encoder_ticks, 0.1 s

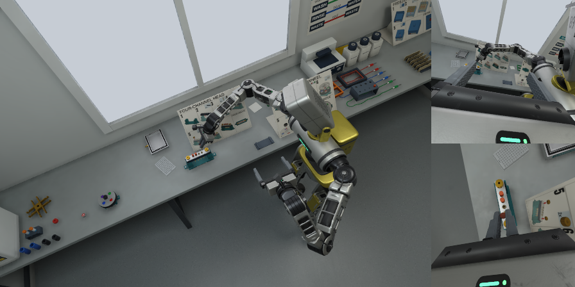R joints 56 70 -59 97 -116 62 29, 532 -393 168, 51 -1 -86, -1 -100 0, 11. L joints 71 38 -15 108 -56 82 -11, 346 98 559, -5 -97 -25, -100 5 3, 110. Torso joints 456. Base. Camera 621 593 1629, -10 -54 -83, -91 39 -15
2685,2839,1376,3157,731,2758,2378,11,2861,2479,1874,3282,1411,2977,1920,110,456,0,0,2048

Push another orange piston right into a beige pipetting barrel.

2688,2829,1376,3144,729,2759,2372,0,2861,2479,1874,3281,1411,2978,1920,110,456,0,0,2048
